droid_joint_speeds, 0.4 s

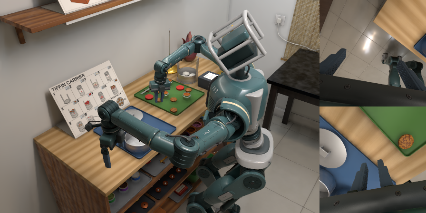R joints 102 40 -103 106 -85 78 120, 456 -144 112, 7 4 -100, -82 -57 -8, 22. L joints 130 69 -117 87 -78 101 16, 443 451 242, 1 1 -100, 0 -100 -1, 110. Torso joints 326. Base. Camera -2 1194 1050, 26 -78 -57, -95 -30 -3

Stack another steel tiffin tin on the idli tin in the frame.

[-0.09, -0.74, 0.06, -0.44, 0.06, 0.04, -0.52, 0.80, 0.00, 0.00, 0.00, 0.00, 0.00, 0.00, 0.00, 0.00, 0.000, 0.000, 0.000, 0.000]
